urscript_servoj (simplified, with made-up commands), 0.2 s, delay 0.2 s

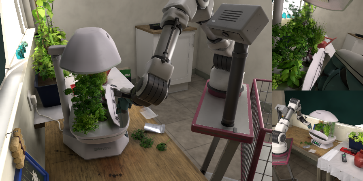R joints -59 43 19 93 118 -87 -12, 615 391 190, 44 -1 -90, 51 -82 26, 0, tips 22 44 81, 18 46 124, 6 43 74, -10 40 66. Camera 273 991 588, 37 -83 -42, -92 -40 -3
servoj([-1.0349, 0.7545, 0.3324, 1.6269, 2.0667, -1.5182, -0.2082])
rq_move(255)
set_thumb([0.022, 0.044, 0.081])
set_index([0.018, 0.046, 0.124])
set_middle([0.006, 0.043, 0.074])
set_ring([-0.010, 0.040, 0.066])

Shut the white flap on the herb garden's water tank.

servoj([-1.0428, 0.8585, 0.3176, 1.4793, 2.0369, -1.5283, -0.2527])
set_thumb([0.022, 0.044, 0.080])
set_index([0.017, 0.048, 0.124])
set_middle([0.007, 0.043, 0.075])
